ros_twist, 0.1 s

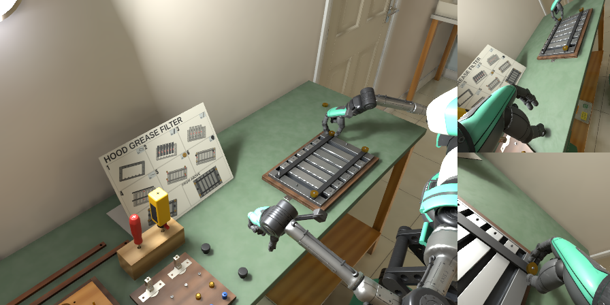R 516 -302 54, 0 0 -100, 98 -19 0, 21, tips 11 27 124, 24 62 125, 5 65 126, -10 43 56, -22 41 51. L 470 402 154, 0 1 -100, -63 78 1, 37, tips 15 -21 125, 24 -73 125, 7 -73 125, -10 -40 66, -21 -40 59. Base. Camera 227 1054 991, 39 -68 -62, -87 -50 1

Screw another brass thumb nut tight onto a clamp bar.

right_twist: {linear: {x: 0.000, y: 0.000, z: 0.000}, angular: {x: 0.00, y: 0.00, z: 0.00}}
right_gripper: {position: 0.026}
right_thumb: {thumb_x: 0.005, thumb_y: -0.026, thumb_z: -0.005}
right_index: {index_x: 0.001, index_y: 0.033, index_z: 0.000}
right_middle: {middle_x: 0.000, middle_y: 0.029, middle_z: -0.005}
right_ring: {ring_x: 0.001, ring_y: -0.007, ring_z: 0.012}
right_little: {little_x: 0.000, little_y: 0.000, little_z: 0.000}
left_twist: {linear: {x: 0.000, y: 0.000, z: 0.000}, angular: {x: 0.00, y: 0.00, z: 0.00}}
left_gripper: {position: 0.037}
left_thumb: {thumb_x: 0.000, thumb_y: 0.000, thumb_z: 0.000}
left_index: {index_x: 0.000, index_y: 0.000, index_z: 0.000}
left_middle: {middle_x: 0.000, middle_y: 0.000, middle_z: 0.000}
left_ring: {ring_x: 0.000, ring_y: 0.000, ring_z: 0.000}
left_little: {little_x: 0.000, little_y: 0.000, little_z: 0.000}
cmd_vel: {linear: {x: 0.000, y: 0.000}, angular: {z: 0.00}}
